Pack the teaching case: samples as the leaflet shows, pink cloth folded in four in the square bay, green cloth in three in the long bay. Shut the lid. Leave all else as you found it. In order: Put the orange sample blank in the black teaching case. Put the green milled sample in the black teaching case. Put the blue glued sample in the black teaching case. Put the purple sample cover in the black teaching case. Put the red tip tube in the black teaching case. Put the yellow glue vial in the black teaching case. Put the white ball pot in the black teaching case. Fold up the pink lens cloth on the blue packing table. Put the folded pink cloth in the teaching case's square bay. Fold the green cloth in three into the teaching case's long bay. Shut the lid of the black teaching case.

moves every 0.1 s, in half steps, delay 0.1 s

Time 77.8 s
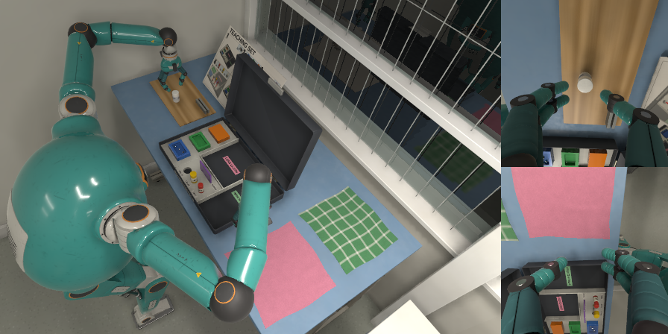C553 R518739381500600500416500445050t500466645i512533647m488533647e503686308 L437759556500600500584500555046t500532645i512469646m488469647e365689533

L502516501502502501500
L503532504
L503538504
L502536501
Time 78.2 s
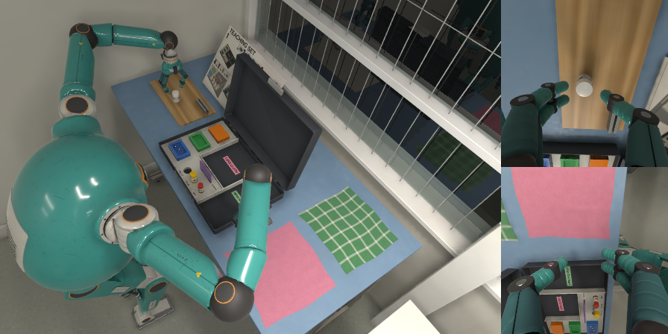C553 R518739381500600500416500445050t500466645i512533647m488533647e503686308 L437764557500600500584500554046t500532645i512469646m488469647e367690534

L500532500
L500524500
L500512500
hold
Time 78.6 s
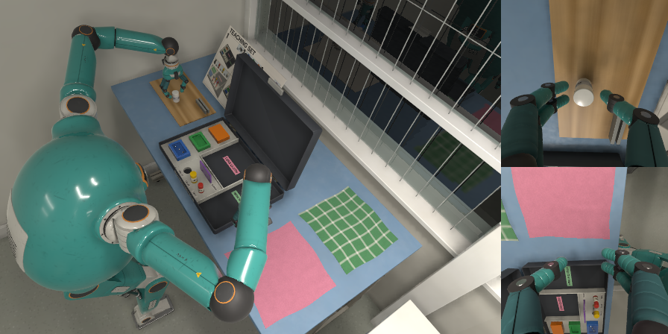C553 R518739381500600500417500445050t500466645i512533647m488533647e503686308 L437769556500600500584500554046t500532645i512469646m488469647e368692534

hold
Lt500496500i500504500m500504500
Lt500488500i500512500m500512500
Lm500512500
Lt500495500i500504500m500504500
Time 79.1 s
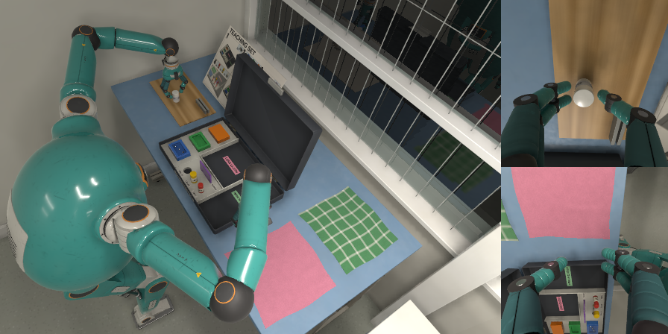C553 R518739381500600500417500445050t500466645i512533647m488533647e503686308 L437769556500600500584500554029t500523645i512477647m488478647e367692534

Lt500496499i500503499m500504499
Lt500493498i500505499m500506498
Lt500494498i500504499m500505498
Lt500496499m500504499
